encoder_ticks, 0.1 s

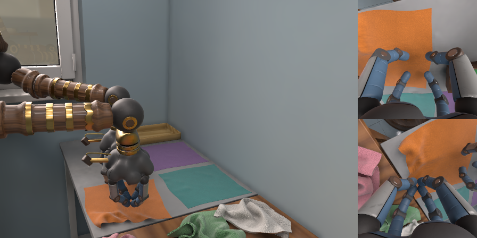R joints 2 -23 20 110 22 -85 -31, 366 -350 853, 15 20 -97, 97 14 18, 8, tips 0 -14 179, 14 0 179, 0 13 178, -14 0 179. L joints -27 11 -25 75 8 -84 -17, 437 -165 819, -2 -5 -100, -37 93 -4, 61, tips 0 40 178, 40 0 179, 0 -40 179, -40 0 179. Torso joints 629. Base. Camera -47 -1023 1341, 63 72 -30, 76 -65 3
2071,1786,2279,3303,2293,1084,1694,8,0,-14,179,14,0,179,0,13,178,-14,0,179,1738,2178,1764,2903,2135,1093,1856,61,0,40,178,40,0,179,0,-40,179,-40,0,179,629,0,0,2048

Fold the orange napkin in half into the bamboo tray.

2071,1785,2279,3314,2293,1074,1699,7,0,-13,179,14,0,178,0,14,179,-14,0,178,1742,2176,1767,2910,2144,1094,1852,69,0,45,178,45,0,179,0,-45,179,-45,0,179,629,0,0,2048
